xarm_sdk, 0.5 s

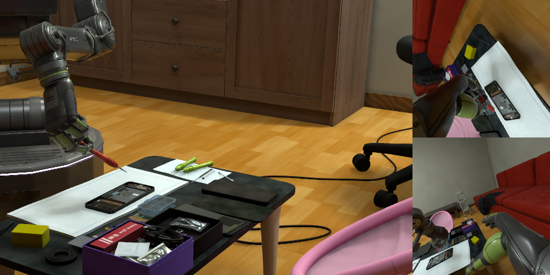R 580 -169 519, 6 86 -50, 97 6 22, 96, tips 15 -12 123, 21 106 124, 4 106 125, -13 107 122, -28 104 102. L 592 164 401, -18 65 -74, -77 37 51, 0, tips 15 -40 124, 24 -57 126, 6 -53 124, -10 -43 56, -22 -42 51. Camera 1878 70 796, -93 25 -28, 25 97 2
right.set_servo_cartesian([579.6, -169.3, 518.8, 156.0, -56.9, 114.1])
right.set_gripper_position(850)
right.move_thumb(14.9, -12.0, 123.1)
right.move_index(21.1, 105.6, 124.2)
right.move_middle(3.9, 106.3, 125.3)
right.move_ring(-12.5, 106.7, 121.6)
right.move_little(-28.2, 104.4, 102.2)
left.set_servo_cartesian([592.4, 163.6, 401.3, 145.2, 25.9, -132.8])
left.set_gripper_position(2)
left.move_thumb(15.2, -39.6, 124.1)
left.move_index(23.6, -56.7, 125.6)
left.move_middle(5.7, -53.0, 123.8)
left.move_ring(-9.9, -42.7, 55.6)
left.move_little(-22.0, -41.7, 51.0)

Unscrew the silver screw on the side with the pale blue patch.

right.set_servo_cartesian([579.7, -169.4, 518.7, 156.0, -56.8, 114.1])
left.set_servo_cartesian([566.2, 196.7, 418.1, 150.3, 3.5, -141.0])
left.set_gripper_position(0)
left.move_thumb(16.0, -50.1, 120.3)
left.move_index(21.6, -47.7, 122.6)
left.move_middle(5.7, -52.0, 124.8)
left.move_ring(-9.9, -42.8, 55.3)
left.move_little(-21.6, -41.8, 51.1)
